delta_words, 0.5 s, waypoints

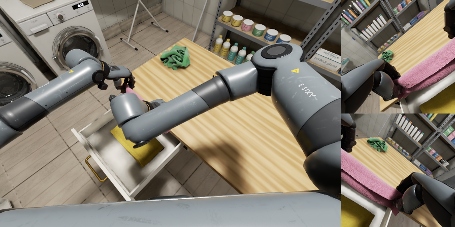R -48 537 313, -1 100 0, 71 0 70, 9, tips 18 39 122, 25 63 124, 6 65 125, -14 58 121. L -191 539 466, 1 100 0, -71 1 -70, 8, tips 16 -39 122, 25 -63 124, 6 -64 124, -14 -58 121. Base. Head -3 58. Camera 1486, 0 85 53, 100 0 0

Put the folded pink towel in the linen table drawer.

R right 3 away 1 tipaway 0 close 9t502523490i499484494m500491496r500500500 L right 3 down 1 away 1 tipaway 0 close 8t505477490i499518494m500508497r500501500 B490500536 E500499
